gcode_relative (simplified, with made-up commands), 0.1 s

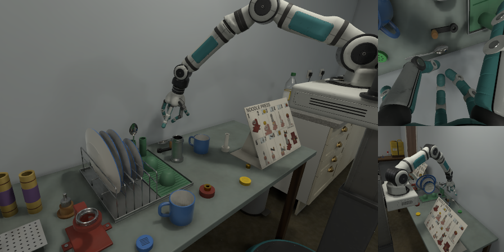R 700 301 165, 24 8 -97, 91 32 25, 17, tips 0 -17 146, 113 -37 129, 10 13 146, -10 14 147, -111 -36 131. Base. Camera -154 950 552, 69 -63 -37, -66 -75 6

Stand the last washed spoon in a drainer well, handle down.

G91 G1 X4.6 Y-17.5 Z-10.4 A0.0 B-0.1 C-4.5 S17.4
